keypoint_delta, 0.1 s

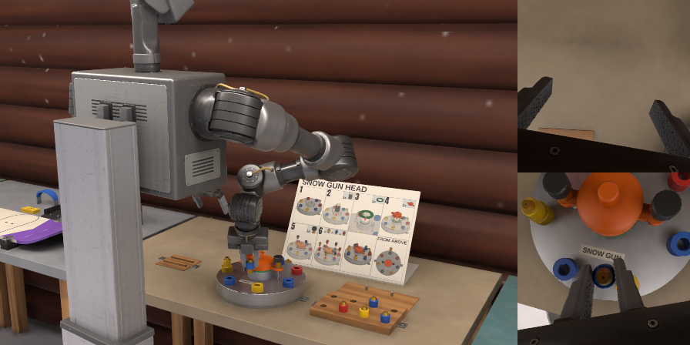R -28 668 1676, 4 91 42, 99 0 -10, 23. L -162 615 2050, 29 88 37, 79 0 -62, 110. Base. Camera 788, 0 23 97, 100 1 0

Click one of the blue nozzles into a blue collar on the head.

R462499516498501495476501506 L500500500 B500500500
